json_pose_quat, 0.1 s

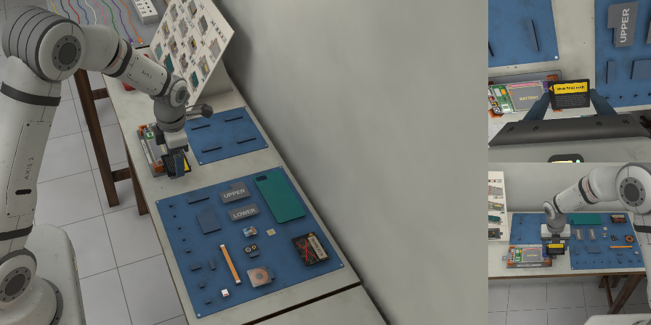R 455 303 56, -1 -1 -100, 1 -100 1, 78. Camera 291 -598 965, 26 66 -71, 94 -35 2
{"arm": {"position": [0.455, 0.303, 0.056], "rotation": [0.005, 1.000, 0.006, -0.003], "gripper": 0.078}}

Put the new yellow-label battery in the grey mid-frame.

{"arm": {"position": [0.447, 0.357, 0.056], "rotation": [0.001, 1.000, 0.010, -0.004], "gripper": 0.073}}
